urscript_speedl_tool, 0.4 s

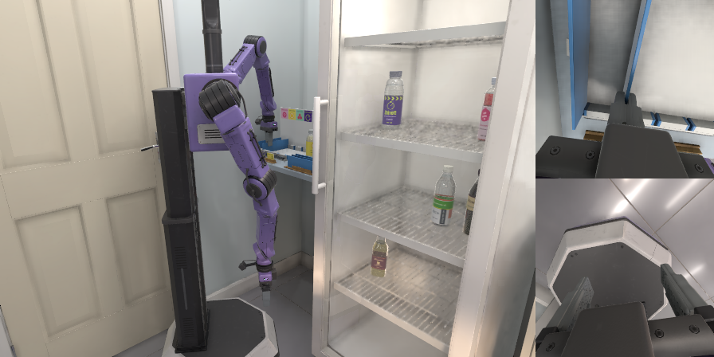R -29 872 1182, 0 100 0, 10 0 -99, 94. L 0 387 1852, 0 100 0, 64 0 -77, 3. Base. Camera 1341, -1 30 95, 100 2 0

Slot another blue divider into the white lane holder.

speedl(in_tool([0.000, 0.000, 0.000, 0.00, 0.00, 0.00]), a=5) # right
rq_move(0) # right
speedl(in_tool([0.000, 0.000, 0.002, 0.00, 0.00, 0.00]), a=5) # left
rq_move(215) # left
set_base([0.000, 0.000, 0.000])
